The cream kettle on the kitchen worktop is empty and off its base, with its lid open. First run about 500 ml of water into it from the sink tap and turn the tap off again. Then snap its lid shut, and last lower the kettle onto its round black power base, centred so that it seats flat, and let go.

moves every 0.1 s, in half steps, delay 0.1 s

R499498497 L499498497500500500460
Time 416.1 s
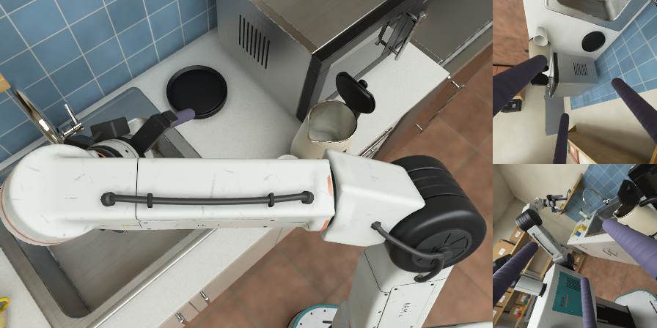C566 R645654333401507490491515598116e758654254 L473640319523575562406502533116e554610281

L503506502499502497460
L512520511496506492460
L523542523490512486472
L537562537486520481500e484508516
L553576546482526476500e481512521
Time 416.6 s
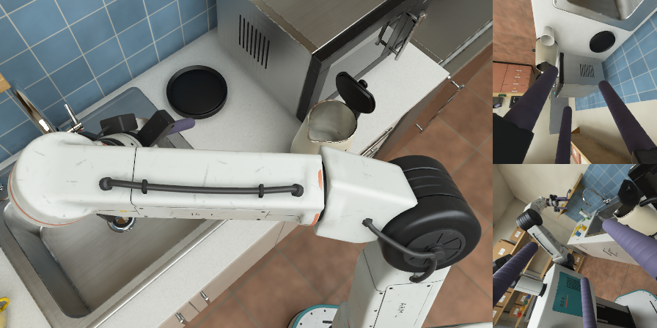C566 R645654333401507490491515598116e758653254 L477646324533576556409511539076e553610281

L568582549477532473500e479512520
L580578542476536471500e480510518
R501498496 L589572536477538473500e483510518
L598566530478540475500e487508515
L607558524477544477500e493508514
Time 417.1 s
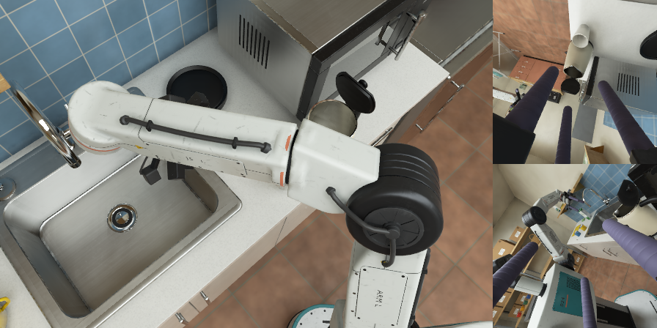C566 R645654333401507490491516598116e758654254 L502670337568571518436546562074e548613287

L612550516477546480500e497508512
L615542508479548481500e498506511
L615530498481550485500e503504507
L610518490483552489500
L606510483488554492500
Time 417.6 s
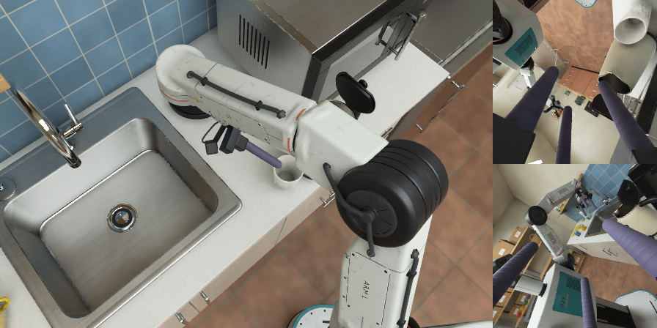C566 R645654333401507490491516598116e758654253 L534681339575558469477567571074e549614289

L601502476492554494500
L597496471494554498500
L591488465499558502500
L589482461502560504500
L585476456509562508500
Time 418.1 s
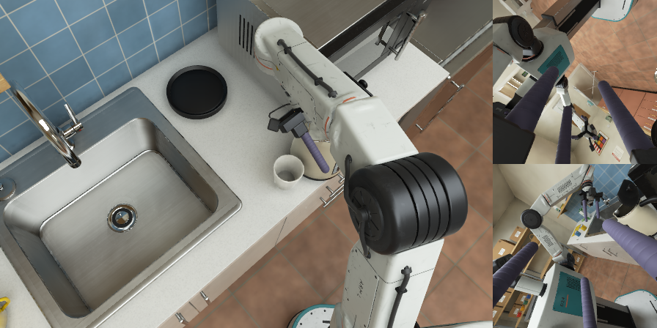C566 R645654333401507490491516598116e758654253 L558681332551555434513570570074e551612285

L580472453517564511500e546480461
L570466453523564516500e554478445
L561464457529560517500e559478431
L540476469523544513500e507486454
L517490485513522506500e430496496
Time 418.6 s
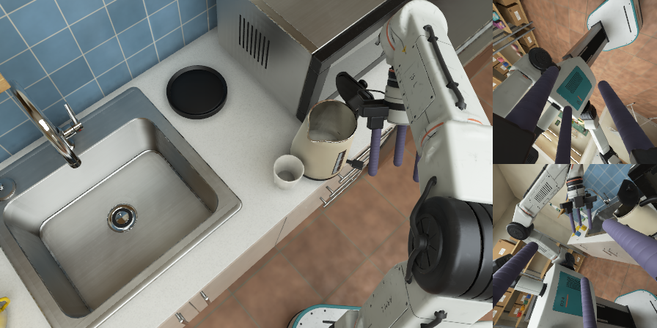C566 R646654332401507490491515598116e758654253 L578672320499573432544562565074e564606270

L498496499509508501500e390506520
L494494501510506500500e412510515
L502492497509506501500
L511490491508506503500
L511490491508506503500e498498496
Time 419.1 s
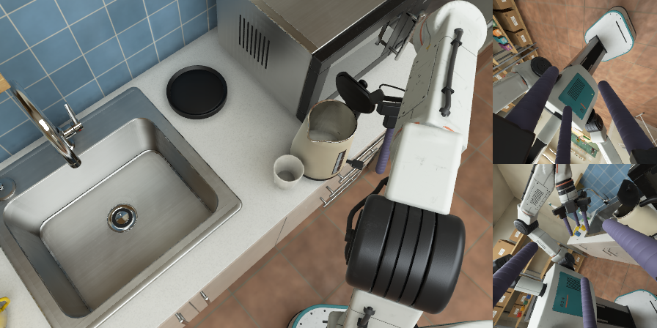C566 R645654333401507490491516598116e757653254 L580671319490579439549557566074e546606269

L507494493508506503500e486502503
L502496497508508503500e481504506
L499494497508508503500e481504506
L502492497508506503500
R499498497 L506492495509506501500e492502502
